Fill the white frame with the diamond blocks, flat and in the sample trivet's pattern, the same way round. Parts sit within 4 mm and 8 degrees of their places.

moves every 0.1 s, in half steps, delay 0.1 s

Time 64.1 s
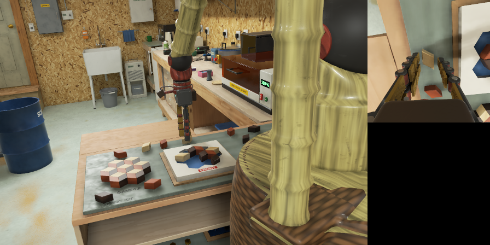C521 R491618518500600499518499402038e520471453

hold
hold
hold
hold
hold
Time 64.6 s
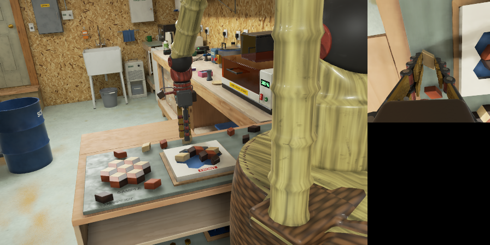C521 R491619518500600500518500402025e520471453

hold
R501480498
R502462497500502500490
R501448488500508500500
R501450474500514500500
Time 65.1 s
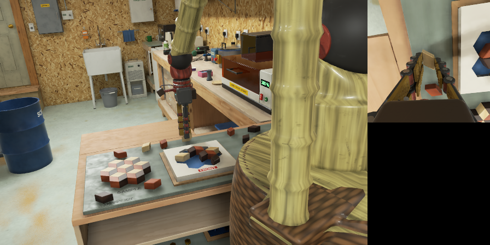C521 R491615518500600500517500402024e521468451

R500460458500520500500
R498472440498526499500
R498486423498528499500
R497496413500526500500
R498504418500526500500
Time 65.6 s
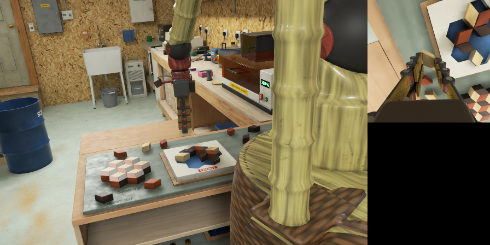C521 R491606505500600500497500400024e521457442

R500506434498526499500
R501506457497522501500
R500502476499516502500
R501500488
R503498495500502500500
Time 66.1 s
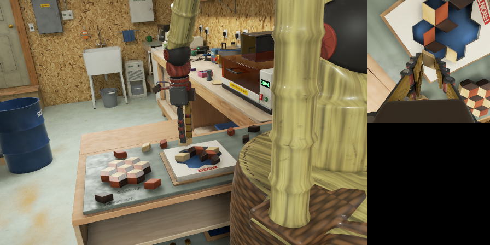C521 R490608490500600500476500403024e520453436

hold
hold
R503502499
R502508501499498502500
R502516501
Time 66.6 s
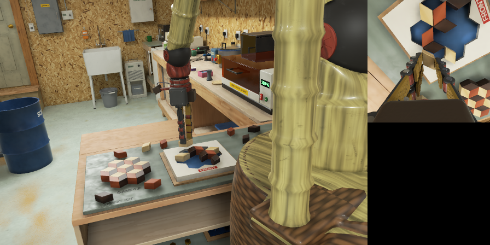C521 R490609490500600500475500403024e520453436

R503520499500500500500
R501520498
R501516498
R502512497
R504512498500500500510
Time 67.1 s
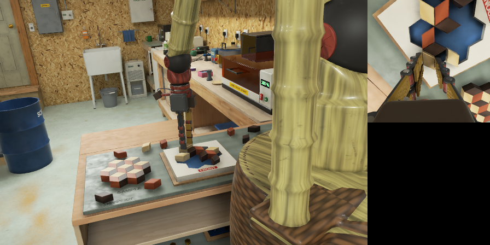C521 R490613490500600500476500403024e519456438

R503508499500500500505
hold
hold
hold
hold
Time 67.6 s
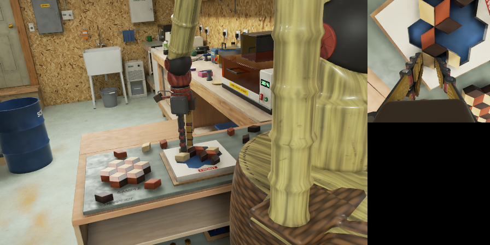C521 R491615490500600499476500403029e519458439

hold
hold
R501480498
R503466499
R512466504500502500500
R526476508500504500509
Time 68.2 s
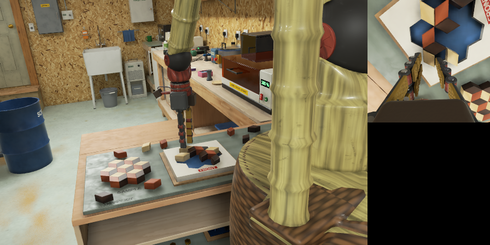C521 R491611490500600500476500403029e519455438

R545482519500506500500
R564488527500508500500
R584494534500508500500
R596494540500508500500
R602496542500508500500
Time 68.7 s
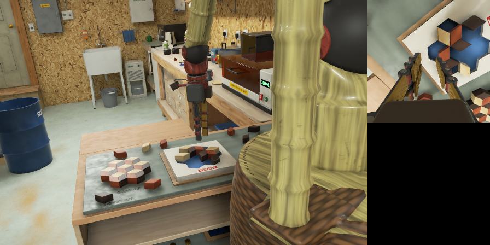C521 R507608497500600500469500405033e528453440

R601496544500508500500
R600498542499508497500
R600496542499510497500
R601496541501508498500
R600496542501508498500
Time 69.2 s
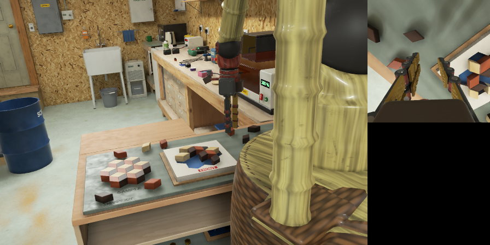C521 R534608510499600499461499408038e544455446

R599498540501508498500
R598496541502508497500
R597496538502508497500
R598494541501508498500
R598496541501508498500
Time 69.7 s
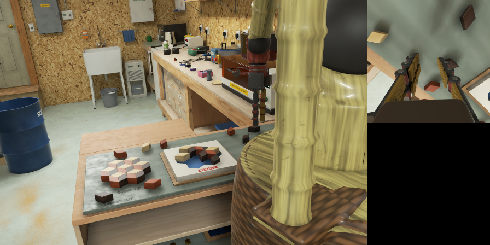C521 R562608522499600499455499411038e559459452

R598496541501510498500
R597496538501508498500
R598496541501508498500
R598500541501508498500
R595506539501508498500
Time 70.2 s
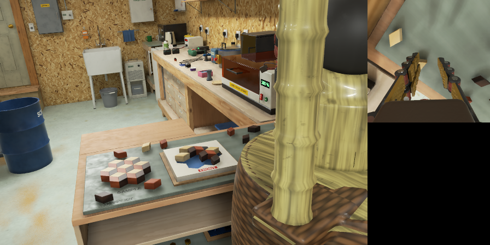C521 R589608534499600499447499415038e574467457

R584512534501508498500
R567512527502508497500
R545510516502508497500
R526504508
R510500502503502499500
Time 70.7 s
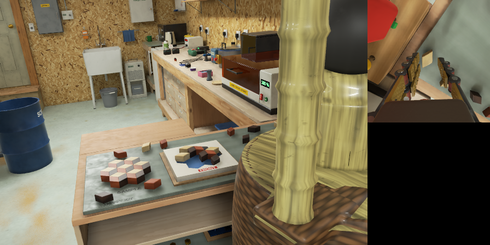C521 R607612543500600499441499419038e585478462

hold
hold
hold
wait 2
R496496495
hold
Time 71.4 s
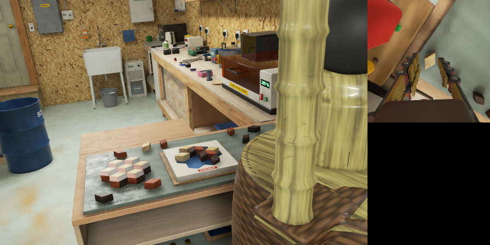C521 R608613543500600500441500419038e586478462

hold
hold
R497508498500502500500
R494518498
R494524498
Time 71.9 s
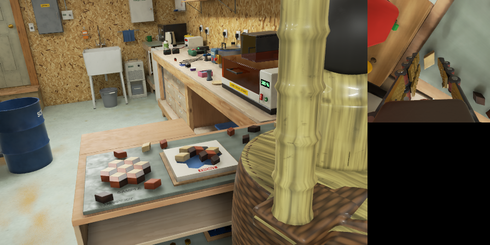C521 R607614543500600500440500420038e585479462

R498518499500500500478
R499510497
R499504497
hold
hold
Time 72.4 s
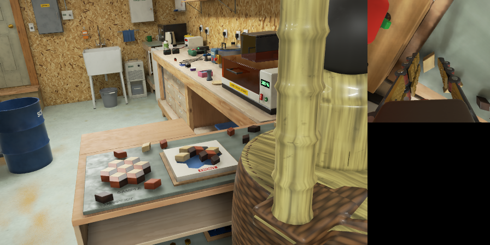C521 R607619543500600499440499420037e586483464

hold
hold
hold
hold
R499478494
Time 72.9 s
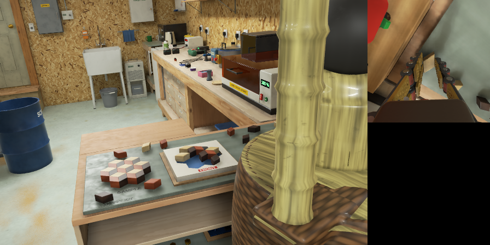C521 R607619543500600499440499420024e586483464

R496460495
R489446492500492500500
R478446487500482500500
R457456478500474500500
R438468469498470499500
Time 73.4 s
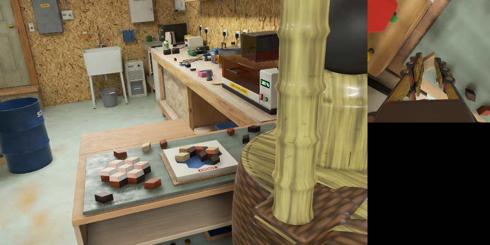C521 R603608541500600500448500415024e584475461

R423482461498468499500
R410490454499466502500
R404494453499466502500
R404496453499466502500
R407496452499466502500
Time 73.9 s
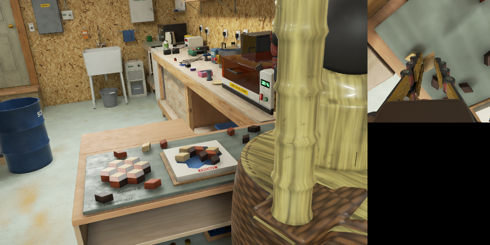C521 R580605531501600500477500403024e572463455

R407496452499466502500
R404496453499466502500
R404498453499466502500
R404498453499466502500
R404496453499468502500
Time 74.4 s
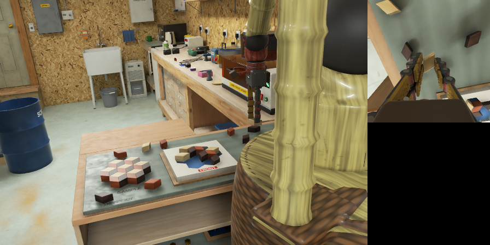C521 R554606518501600500510500400024e558456450

R404496453499468502500
R405498451499466502500
R405496454500466500500
R404496453499466502500
R404498453499466502500
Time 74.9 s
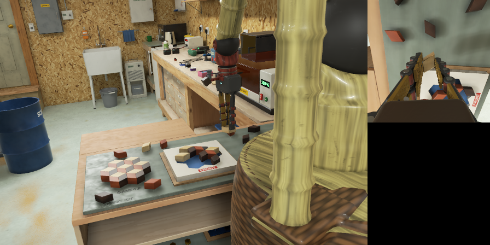C521 R528605505501600500541499409024e543452444

R408502453501468503500
R419506459501468503500
R434506466499468502500
R454504478499472502500
R475502487499480502500
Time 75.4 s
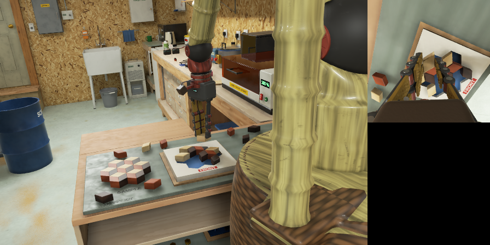C521 R506607494501600500567499425024e530451438

R490500493
hold
hold
hold
hold
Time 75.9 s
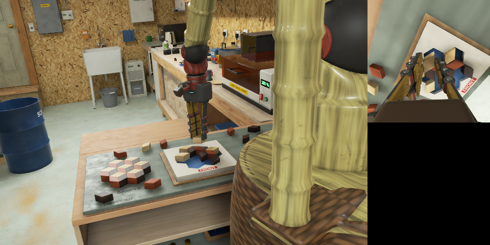C521 R504608493500600499571499430024e528452438

R503496499
hold
R503496499
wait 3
R501506498
R499514497
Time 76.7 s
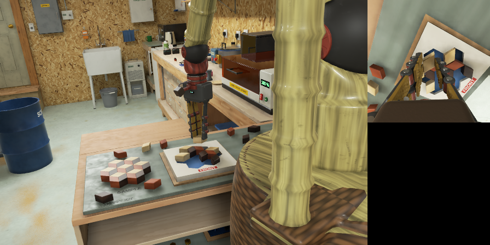C521 R504608494500600499571499430024e528452438

R499520497
R501520498502500501500
R501520498
R501516498
R501510498
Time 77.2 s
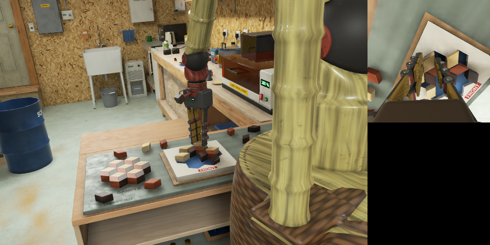C521 R504614493500600500571500430025e527455441

R501506498500500500510
R501500498500500500505
hold
R501496498
hold
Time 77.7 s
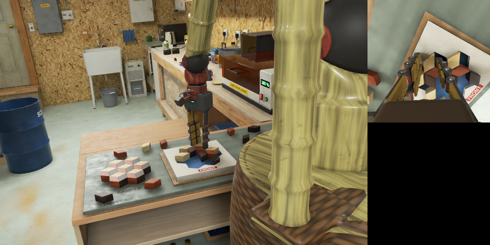C521 R504615493500600500571500430034e527457441

hold
hold
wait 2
R501482498
R503466499
R508464506
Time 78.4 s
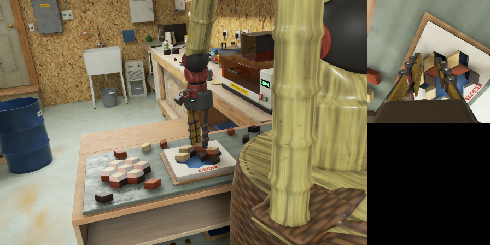C521 R504613494500600500571500430030e527456441

R515476513500498500508
R527484528
R539488542
R551490557
R558494564
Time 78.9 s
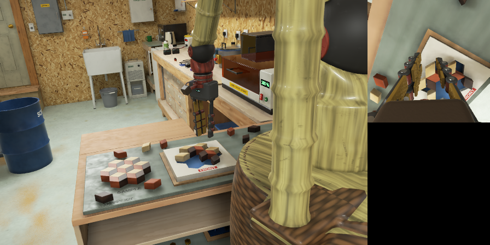C521 R510608501500600500572500430033e531454442

R561496567501498498500
R562496565
R559500565
R559508563501498498500
R551512557
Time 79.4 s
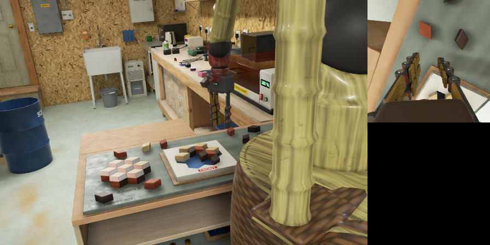C521 R527609520500600499572500431038e540460450

R540514545
R527510528
R516506516
R507500505502498501500
hold
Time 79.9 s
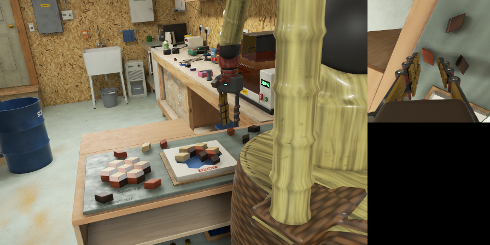C521 R535613530500600499573499432038e546467457

hold
hold
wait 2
R498496496
hold
R498496496
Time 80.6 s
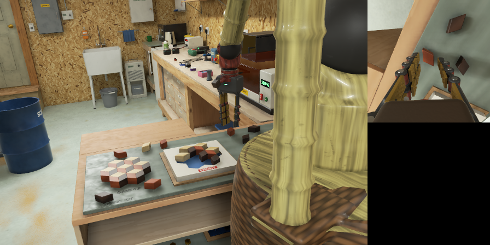C521 R535613530500600500573500432038e546467457

hold
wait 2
R498506496501502498500
R498516496
R498522496
R498520499500500500479
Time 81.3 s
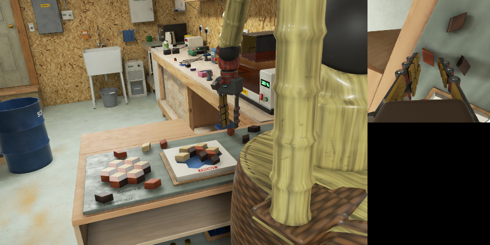C521 R535614530500600500573500432038e545469458

R499512497
R501504496
hold
hold
hold
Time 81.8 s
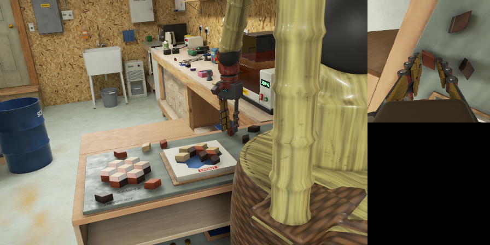C521 R535619530500600500573499432028e545471459

hold
hold
hold
R498480496
R498460496500498500490
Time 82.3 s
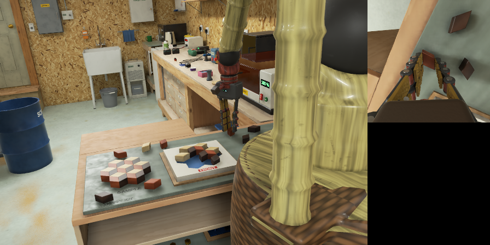C521 R535618530500600500573499432024e545471459

R492448490500492500500
R484450477500484500500
R471460461500476500500
R459472447500470500500
R446482434498466499500
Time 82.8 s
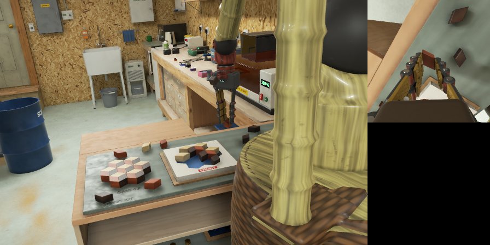C521 R530607524500600500582500443024e544462453

R438490425498466499500
R435496418497466501500
R435496418499468502500
R436498417499468502500
R435496418499466502500
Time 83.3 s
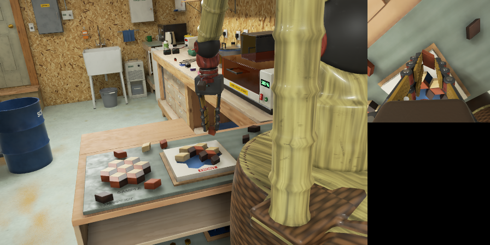C521 R515606506501600500595499468024e534453443

R435498418499466502500
R435498418499468502500
R437502419497468501500
R438502421497468501500
R446504431499466502500
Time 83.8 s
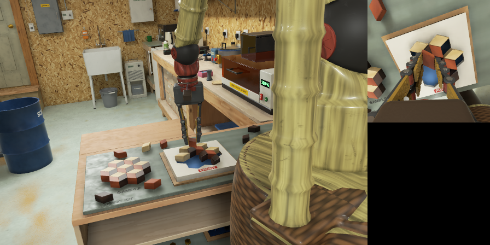C521 R495606481501600500600499503024e524449432

R457506443499468502500
R473506462499474502500
R485502480499482502500
R494498491499490502500
hold
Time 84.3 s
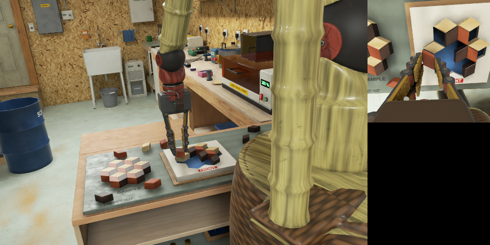C521 R486608470501600500597499526024e517448426

hold
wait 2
R504498501
R507498500
hold
hold
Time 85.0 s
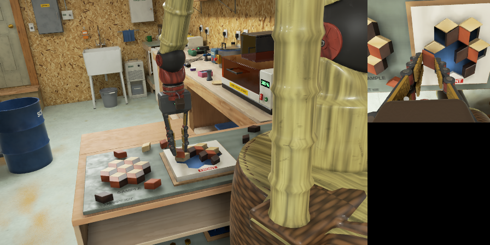C521 R486608470500600500596500527024e517448426

hold
R503502499
R503508499
R503516499
R503520499
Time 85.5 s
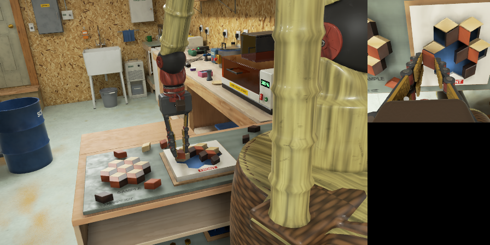C521 R487610470500600500596500527024e517449427

R503520499
R503516499
R504510498
R502506497500500500510
R501500498500500500505
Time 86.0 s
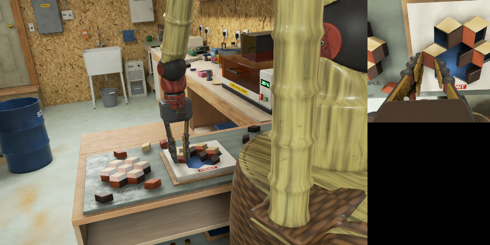C521 R487615470500600500596500527024e515452429

hold
hold
hold
hold
hold
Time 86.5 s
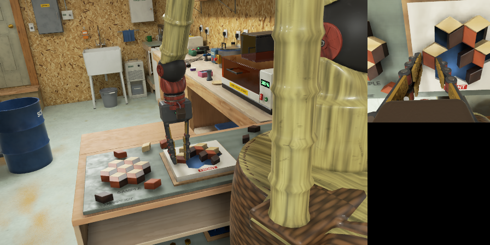C521 R487615470501600500596500527029e515453429

hold
R503482499
R502468501
R500466510
R495476521500500500508
R485482546
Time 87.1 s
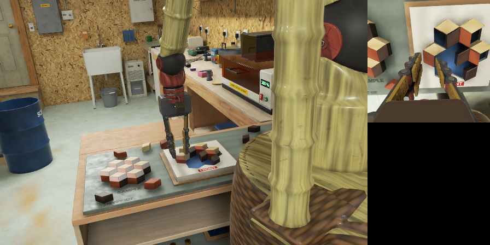C521 R486610471500600500596500527029e516450427

R479486566
R471492584
R465496595
R465500600
R466504598502498501500
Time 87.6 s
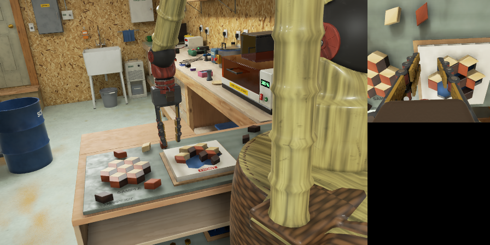C521 R478608493501600499596500527037e514456435

R471510584
R476514569
R485512546
R492506526
R498498510
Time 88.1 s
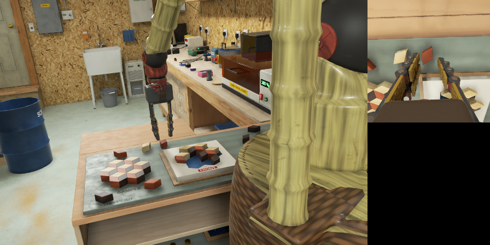C521 R470612512501600499596500528037e510469446

Re491508516
hold
hold
R500510500
R498522499500498500500
